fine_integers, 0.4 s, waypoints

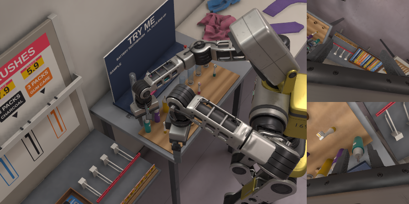R 536 15 85, 0 0 -100, 72 69 0, 43. L 292 341 476, 0 0 -100, 0 100 0, 110. Base. Camera 114 1000 1514, 23 -59 -77, -96 -27 -8
53603,1481,8521,-12355,-28880,14,4269,29224,34051,47618,-6,31408,-18,11000,0,0,0

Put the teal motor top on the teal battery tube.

53661,1437,7729,-12362,-28892,-1,4269,29216,34055,47613,-10,31408,-16,11000,0,3,2
